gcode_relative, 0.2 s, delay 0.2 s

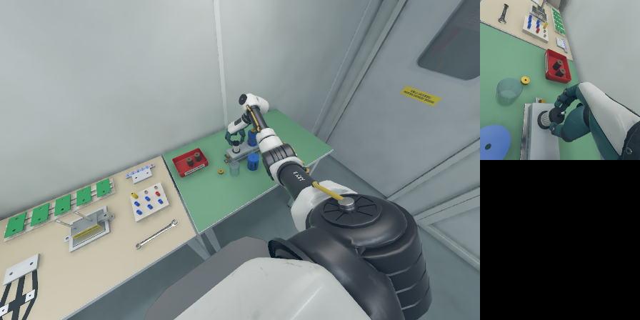R 572 -372 115, 0 0 -100, 51 86 0, 30, tips 15 23 124, 24 68 125, 6 68 125, -10 40 66, -22 39 60. Base. Head -34 50. Camera 57 -49 701, 53 -36 -77, -56 -83 0

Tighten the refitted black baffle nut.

G91 G1 X-0.6 Y0.3 Z-0.1 A-0.1 B-0.2 C-16.0 S10.4
M100 (thumb) -0.1 -0.1 1.0
M100 (middle) 0.0 -0.9 -0.6
M100 (ring) 0.0 0.0 -1.6
M100 (little) 0.2 0.2 -1.4
